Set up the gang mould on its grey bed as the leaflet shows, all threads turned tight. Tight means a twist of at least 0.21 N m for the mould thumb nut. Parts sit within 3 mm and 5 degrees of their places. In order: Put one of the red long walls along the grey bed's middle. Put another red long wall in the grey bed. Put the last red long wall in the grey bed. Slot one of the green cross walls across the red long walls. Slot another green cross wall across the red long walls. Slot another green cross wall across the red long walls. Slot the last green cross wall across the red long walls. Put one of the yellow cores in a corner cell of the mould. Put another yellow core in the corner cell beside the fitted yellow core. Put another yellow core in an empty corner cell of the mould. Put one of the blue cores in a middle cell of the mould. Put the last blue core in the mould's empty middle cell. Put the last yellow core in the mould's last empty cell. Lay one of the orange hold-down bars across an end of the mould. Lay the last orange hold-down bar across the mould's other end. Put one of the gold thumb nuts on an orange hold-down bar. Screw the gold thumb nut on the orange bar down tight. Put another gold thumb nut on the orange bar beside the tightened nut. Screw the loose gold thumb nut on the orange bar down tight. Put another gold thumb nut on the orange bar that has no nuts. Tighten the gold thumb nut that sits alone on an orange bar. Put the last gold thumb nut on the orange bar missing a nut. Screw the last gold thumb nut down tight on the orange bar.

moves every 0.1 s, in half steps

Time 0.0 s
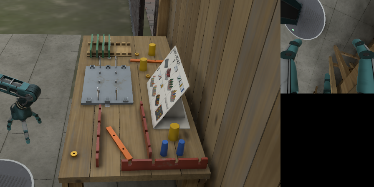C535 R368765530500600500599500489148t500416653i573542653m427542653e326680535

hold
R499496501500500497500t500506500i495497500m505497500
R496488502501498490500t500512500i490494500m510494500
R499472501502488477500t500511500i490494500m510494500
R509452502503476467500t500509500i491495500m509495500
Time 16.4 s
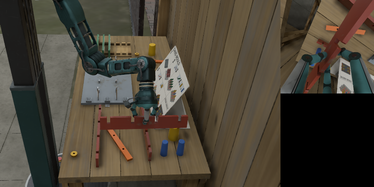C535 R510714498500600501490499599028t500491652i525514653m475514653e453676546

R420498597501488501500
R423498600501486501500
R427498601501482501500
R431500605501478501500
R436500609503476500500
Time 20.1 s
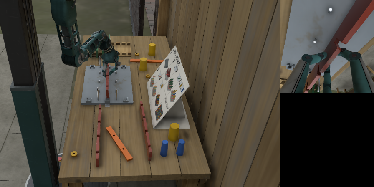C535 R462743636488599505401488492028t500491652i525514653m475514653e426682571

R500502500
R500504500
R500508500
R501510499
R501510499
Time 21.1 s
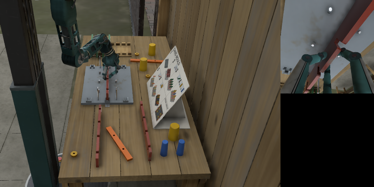C535 R462748635486599505401486492028t500491652i525514653m475514653e426682571

R500506500
R499506501496500499500
R500506503496500499500
R500506503
R499504501499498501500
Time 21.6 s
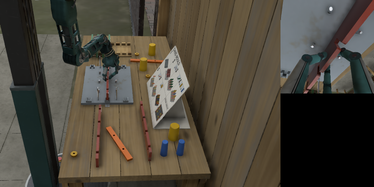C535 R462750635486599501401486493028t500491652i525514653m475514653e427682573

hold
R500502500500500500500t500501501i498499499m502499498
Rt500502502
R500502500i496498499m503498497
Rt500506499m504498497
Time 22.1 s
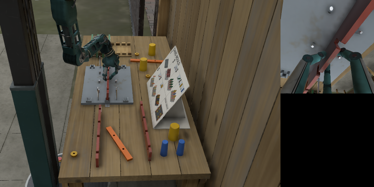C535 R462750635486599501401486493029t500489655i524514652m476514652e427682573

R500504500t500506498m503498498
Rt500502499i499500500m501500500
Rt500499499i501501500m499501501
Rt500498499i502501500m498501501
R500498500t500498500i503501500m498501501
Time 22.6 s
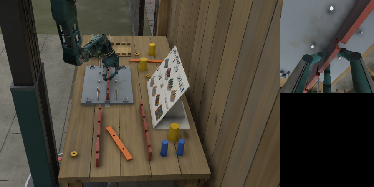C535 R462751635486599501401486493030t500487655i525514652m475514652e427682573

R500480500t500497500i503502500m497502500
R501462496500502500500t500494499i505503500m495503500
R510448474500506500500t500485498i509505500m490506500
R526442448499512499500t500479498i513507500m487508500
R553454427500522497500t500482499
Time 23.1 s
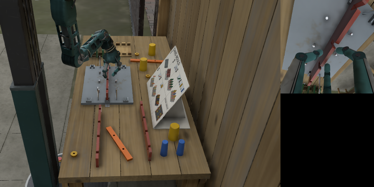C535 R465740630486599502401486497054t500473653i534520653m466520652e426682569

R578470411500530497500i506503500
R589482405498534496500i501500500m499501500
R590488404500534494500i498499500m502499500
R586492400498534493500i497498500m503498500
R579496396497536494500i496498500m504498500
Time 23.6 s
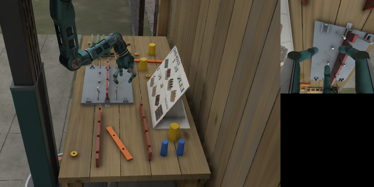C535 R487735605491599506404490527067t500463653i538522653m462522652e425683564

R573498390497536494500i496497500m504497500
R567500385497534494500i495497500m505497500
R559502381494534495500
R551502379494534495500i498499500
R544504375494532495500
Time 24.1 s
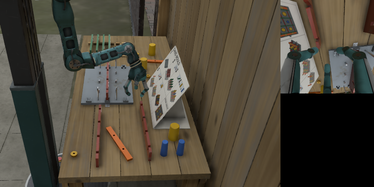C535 R504734574497600505418494557059t500463653i532519653m467519652e428683564

R535508372494532497500
R529510373494530497500
R527512373493530496500
R524516381493526496500
R525520401494520497500
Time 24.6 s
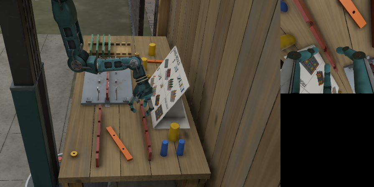C535 R512737540500600502436499577059t500463653i532519653m467519652e436682560

R522526437496512499500
R518528471499506499500
R511518491
R504506498
hold
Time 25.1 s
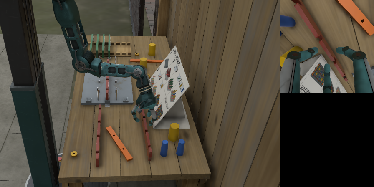C535 R516742531501600501441500581059t500463653i532519653m467519652e441681558

hold
hold
hold
R499504501499500501500
R497510500
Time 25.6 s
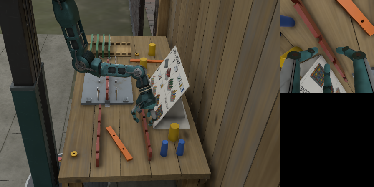C535 R516743531500600500441500581059t500463653i532519653m467519652e441681558

R499518501499500501500
R500526500
R500530500
R500532500
R500528500
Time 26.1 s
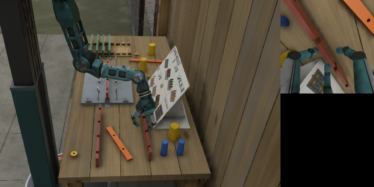C535 R516751531499600500441500581059t500463653i532519653m467519652e442681558

R500522500
R500514500
R500508500
R500504500
hold
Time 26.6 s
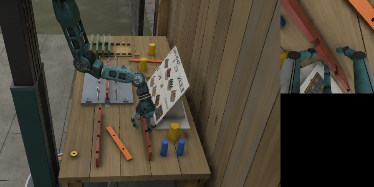C535 R516753531500600500441500581059t500463653i532519653m467519652e443680558

hold
Rt500510500i491495500m509495500
Ri494496502
Ri494496502
Ri494496502
Ri494496501
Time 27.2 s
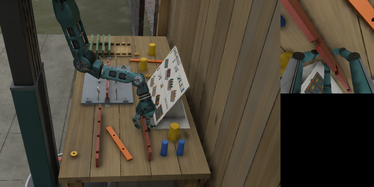C535 R516753531500600500441500581040t500472653i524514655m476514652e443680558

Ri493496501
Ri492495500
Ri491495499
Ri490494497
Ri491495497
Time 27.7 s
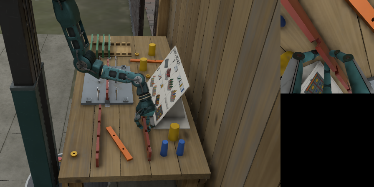C535 R516753531500600500441500581030t500472653i512507654m476514652e443680558

hold
Ri494496498
R500496500t500501499i491495497
R500478500i490494496m501499500
R499454507t500502498i489493495m502499500
R494434527i487493492m503498500
